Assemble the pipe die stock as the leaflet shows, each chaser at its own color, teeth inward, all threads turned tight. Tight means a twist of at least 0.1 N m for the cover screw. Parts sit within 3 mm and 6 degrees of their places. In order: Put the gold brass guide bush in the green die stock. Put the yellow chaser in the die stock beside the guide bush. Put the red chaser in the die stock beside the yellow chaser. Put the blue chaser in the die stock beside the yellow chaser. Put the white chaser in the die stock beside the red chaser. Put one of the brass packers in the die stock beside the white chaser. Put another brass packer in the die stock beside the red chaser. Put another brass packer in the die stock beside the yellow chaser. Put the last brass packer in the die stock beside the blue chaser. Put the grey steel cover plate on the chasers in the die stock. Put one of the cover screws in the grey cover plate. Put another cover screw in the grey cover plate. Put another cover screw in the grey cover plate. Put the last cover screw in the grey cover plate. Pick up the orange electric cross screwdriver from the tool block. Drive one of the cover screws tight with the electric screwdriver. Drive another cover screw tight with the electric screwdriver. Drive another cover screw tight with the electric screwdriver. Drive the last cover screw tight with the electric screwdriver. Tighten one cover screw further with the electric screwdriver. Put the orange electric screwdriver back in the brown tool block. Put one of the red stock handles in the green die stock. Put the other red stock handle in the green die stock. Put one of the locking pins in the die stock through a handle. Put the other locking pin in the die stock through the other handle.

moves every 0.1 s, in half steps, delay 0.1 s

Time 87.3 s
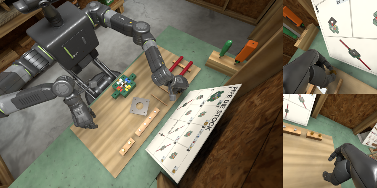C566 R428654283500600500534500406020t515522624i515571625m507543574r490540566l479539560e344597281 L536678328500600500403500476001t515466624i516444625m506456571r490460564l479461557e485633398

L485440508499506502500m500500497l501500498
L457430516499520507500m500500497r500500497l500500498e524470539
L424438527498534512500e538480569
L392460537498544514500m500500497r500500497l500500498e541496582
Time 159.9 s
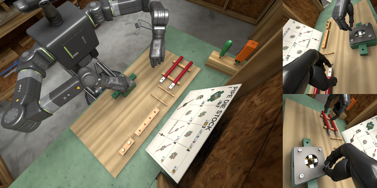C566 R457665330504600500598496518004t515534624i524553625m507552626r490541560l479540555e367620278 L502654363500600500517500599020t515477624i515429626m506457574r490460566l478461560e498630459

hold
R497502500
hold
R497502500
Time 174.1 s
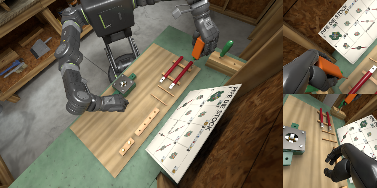C566 R457654301500600500594500534015t515532624i524562625m506562625r490540566l478539559e400619356 L546624353501600500448501585036t516478624i522427626m504427625r487431622l472432609e559610440

R496498505 L350496485500524500500
L351496484500524500500
L352496482502522501500e454484437
L351496484502522501500e445484432
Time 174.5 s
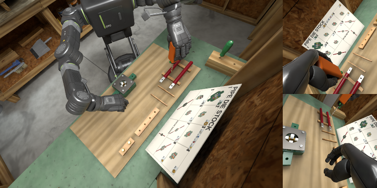C566 R457654301500600500594500534015t515532624i524562625m506562625r490540566l478539559e400619356 L517624349501600500462500592036t516478624i522427626m504427625r487431622l472432609e552608429

L354496483500522500500e441484434
L354496483500524500500e434486433
L354496483500524500500t502460483r501506498e430484438
L360496486499522502500e426482442
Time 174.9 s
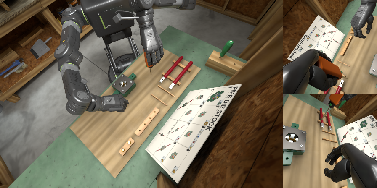C566 R456654301500600500594500534015t515532624i524562625m506562625r490540566l478539559e399619356 L489624346501600500476500597036t516478624i522427626m504427625r487431622l472432609e540604416

L373504489499520502500
L396512490499516502500
L430522493500512500500
L459528496500508500500
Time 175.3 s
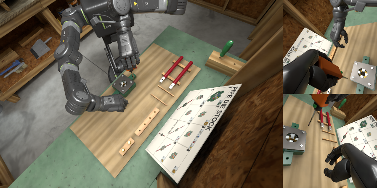C566 R456654301500600500594500534015t515532624i524562625m506562625r490540566l478539559e399619356 L468627343501600500487500599036t516478624i522427626m504427625r488431621l472432609e528604408

L484518500
L496506502499502502500
L502496504
hold
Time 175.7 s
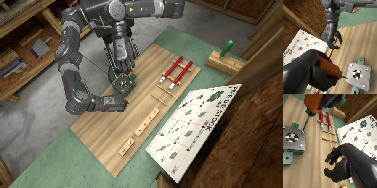C566 R456654301500600500594500534015t515532624i524562625m506562625r490540566l478539559e399619356 L466630343501600500489500599036t516478624i522427626m504427625r488431622l472432609e528605407

hold
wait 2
L505496504
hold
hold
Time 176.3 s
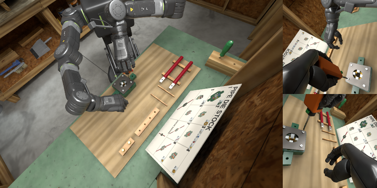C566 R456654301500600500594500534015t515532624i524562625m506562625r490540566l478539559e399619356 L467630343500600500489500599036t516478624i522427626m504427625r488431622l472432609e528605407

hold
L499504502
L497510500
L499516502
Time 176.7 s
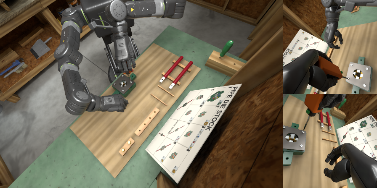C566 R456654301500600500594500534015t515532624i524562625m506562625r490540566l478539559e399619356 L467631343501600500489500599036t516478624i522427626m504427625r488431622l472432609e528606407

L499514502
L502516501
L500516503
L500518503
